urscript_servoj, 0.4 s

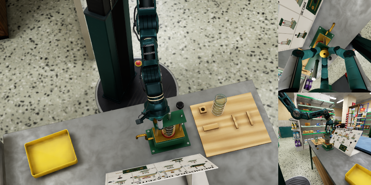R joints 62 25 80 8 -66 169, 331 -439 225, 0 1 -100, -62 78 0, 24, tips 0 -22 151, 18 10 152, -17 10 152. Torso joints 842. Base. Camera 599 -1050 1668, -23 42 -88, 90 42 -4
servoj([1.0795, 0.4348, 1.3983, 0.1321, -1.1498, 2.9534])
rq_move(213)
set_thumb([0.000, -0.022, 0.151])
set_index([0.018, 0.010, 0.152])
set_middle([-0.017, 0.010, 0.152])
set_torso([0.842])
set_base([0.000, 0.000, 0.0000])

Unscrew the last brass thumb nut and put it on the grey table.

servoj([1.1324, 0.4733, 1.3358, 0.4049, -1.2465, 2.4968])
rq_move(244)
set_thumb([0.000, -0.012, 0.147])
set_index([0.004, 0.003, 0.145])
set_middle([-0.004, 0.002, 0.144])
set_base([0.000, 0.000, 0.0001])
